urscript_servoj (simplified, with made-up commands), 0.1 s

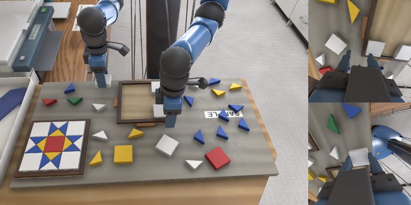R joints 1 -9 124 -1 -114 85, 364 -224 76, 1 -1 -100, -100 -6 -1, 53. L joints -25 23 83 0 -106 -63, 522 5 69, 0 0 -100, -100 -3 0, 52. Torso joints 759. Base. Camera 957 -54 669, -63 2 -77, 0 100 2
right: servoj([0.0202, -0.1605, 2.1652, -0.0102, -1.9972, 1.4846])
right: rq_move(112)
left: servoj([-0.4427, 0.3981, 1.4438, 0.0016, -1.8460, -1.0982])
left: rq_move(114)
set_torso([0.759])
set_base([0.000, 0.000, 0.0000])

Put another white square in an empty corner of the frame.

right: servoj([-0.0895, -0.1477, 2.1526, -0.0066, -1.9959, 1.5957])
right: rq_move(120)
left: servoj([-0.3581, 0.5148, 1.2594, 0.0005, -1.7782, -1.2093])
left: rq_move(158)
